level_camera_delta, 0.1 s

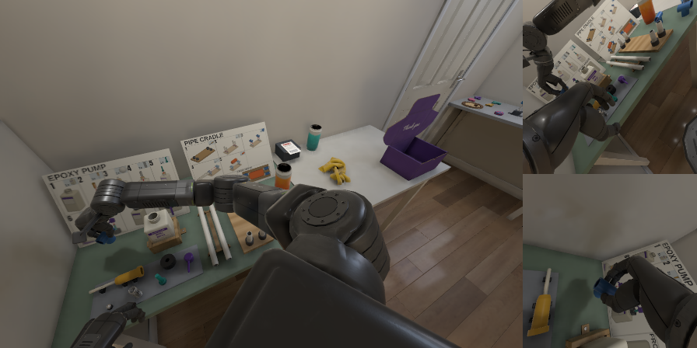R -506 543 307, -10 99 4, -99 -10 7, 21, tips 15 30 124, 23 66 125, 6 66 125, -10 41 57, -21 41 52. L -302 567 67, 0 98 17, -1 17 -98, 35, tips 15 -22 124, 24 -72 126, 6 -72 125, -10 -40 66, -21 -39 59. Base. Head -59 42. Camera 705, 0 67 74, 100 0 0

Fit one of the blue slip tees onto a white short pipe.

R533460522506495512485t504535484i498480493m499482492r499501499l500500500 L500500500500500500500t500501500i500500500m500500500r500500499l500500499 B500500500
